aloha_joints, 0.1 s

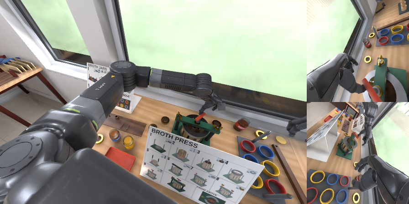R joints 103 65 -107 76 132 -74 -74, 473 -376 292, 0 0 -100, 21 98 0, 31, tips 15 23 124, 23 69 125, 7 70 125, -10 40 66, -21 39 59. L joints 83 17 -92 88 62 -54 36, 511 -62 215, 0 0 -100, -74 68 0, 47, tips 14 -3 124, 15 -86 126, 6 -44 74, -10 -40 66, -21 -40 59. Torso joints 375. Base. Head 27 48. Camera 64 34 685, 59 31 -75, 46 -89 0
[1.450, 0.298, -1.604, 1.537, 1.089, -0.949, 0.634, 0.49, 0.014, -0.003, 0.124, 0.015, -0.086, 0.126, 0.006, -0.044, 0.074, -0.010, -0.040, 0.066, -0.021, -0.040, 0.059, 1.806, 1.139, -1.875, 1.331, 2.308, -1.285, -1.295, 0.33, 0.015, 0.023, 0.124, 0.023, 0.069, 0.125, 0.007, 0.070, 0.125, -0.010, 0.040, 0.066, -0.021, 0.039, 0.059, 0.375, 0.000, 0.000, 0.000, 0.474, 0.839]

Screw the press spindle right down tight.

[1.462, 0.250, -1.626, 1.555, 1.052, -0.961, 0.718, 0.43, 0.017, -0.009, 0.124, 0.015, -0.086, 0.126, 0.006, -0.044, 0.074, -0.010, -0.040, 0.066, -0.022, -0.040, 0.059, 1.809, 1.141, -1.874, 1.335, 2.307, -1.286, -1.292, 0.32, 0.015, 0.023, 0.124, 0.023, 0.069, 0.125, 0.007, 0.070, 0.125, -0.010, 0.040, 0.066, -0.021, 0.039, 0.059, 0.374, 0.000, 0.000, 0.000, 0.473, 0.839]
